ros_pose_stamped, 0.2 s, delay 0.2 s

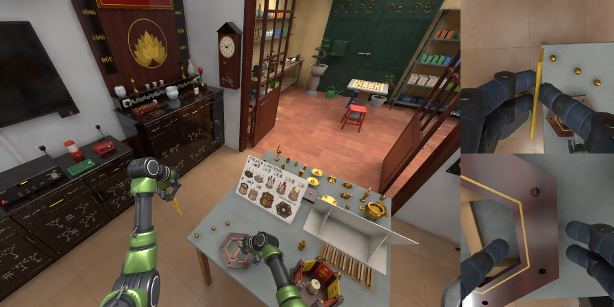R 516 -155 845, 0 0 -100, -65 -76 0, 50, tips 0 -34 145, 12 33 146, -12 33 146. L 652 191 1216, 10 10 -99, 65 -76 -1, 0, tips 0 8 145, 12 -8 146, -12 -8 146. Base. Head -6 38. Camera 121 -10 1841, 78 -9 -62, -11 -99 0
right_pose: {position: {x: 0.5158, y: -0.1549, z: 0.8454}, orientation: {x: 0.937, y: -0.349, z: 0.000, w: 0.002}}
right_gripper: {position: 0.0495}
right_thumb: {thumb_x: 0.0000, thumb_y: -0.0338, thumb_z: 0.1449}
right_index: {index_x: 0.0115, index_y: 0.0329, index_z: 0.1463}
right_middle: {middle_x: -0.0115, middle_y: 0.0329, middle_z: 0.1463}
left_pose: {position: {x: 0.6517, y: 0.1915, z: 1.2158}, orientation: {x: -0.936, y: -0.344, z: -0.064, w: 0.028}}
left_gripper: {position: 0.0000}
left_thumb: {thumb_x: 0.0000, thumb_y: 0.0076, thumb_z: 0.1449}
left_index: {index_x: 0.0115, index_y: -0.0079, index_z: 0.1461}
left_middle: {middle_x: -0.0115, middle_y: -0.0079, middle_z: 0.1462}
base: {forward: 0.0000, left: 0.0000, turn_left: 0.000}
head: {pan: -0.110, tilt: 0.660}

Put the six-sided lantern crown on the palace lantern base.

right_pose: {position: {x: 0.5158, y: -0.1546, z: 0.8272}, orientation: {x: 0.938, y: -0.348, z: 0.003, w: 0.003}}
right_gripper: {position: 0.0505}
right_thumb: {thumb_x: 0.0000, thumb_y: -0.0344, thumb_z: 0.1453}
right_index: {index_x: 0.0115, index_y: 0.0335, index_z: 0.1468}
right_middle: {middle_x: -0.0115, middle_y: 0.0335, middle_z: 0.1468}
left_pose: {position: {x: 0.6515, y: 0.1915, z: 1.2160}, orientation: {x: -0.936, y: -0.344, z: -0.064, w: 0.028}}
left_thumb: {thumb_x: 0.0000, thumb_y: -0.0047, thumb_z: 0.1389}
left_index: {index_x: 0.0115, index_y: 0.0056, index_z: 0.1395}
left_middle: {middle_x: -0.0115, middle_y: 0.0056, middle_z: 0.1396}
